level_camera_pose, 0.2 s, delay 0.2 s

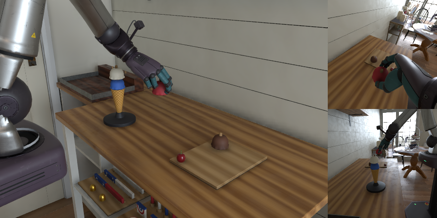R -13 288 937, 32 88 34, 73 0 -68, 45, tips 15 17 124, 24 76 125, 7 78 125, -10 42 56, -22 42 51. Camera 493, 0 36 93, 100 1 0
R497572484532588534573500432045t500500500i500500500m500500500r500500500l500500500

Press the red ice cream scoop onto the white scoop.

R474559498523588541588500452030t507549479i497474492m499471489
